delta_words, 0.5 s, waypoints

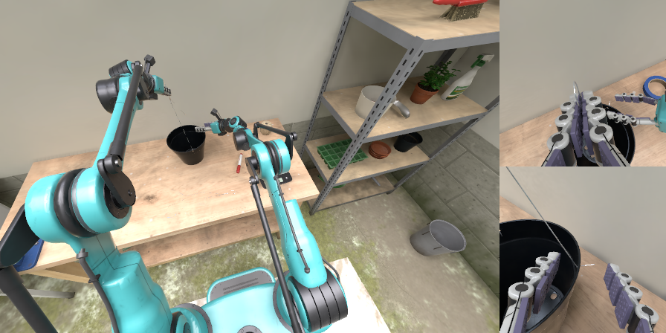R -255 724 803, -79 44 43, 57 24 79, 56. L -343 466 727, 3 68 74, 100 -5 1, 1. Camera 886, 0 80 59, 100 0 0

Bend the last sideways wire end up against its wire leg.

R left 21 down 10 away 12 tipaway 1 tipright 1 close 23 L right 0 tipaway 0 close 1
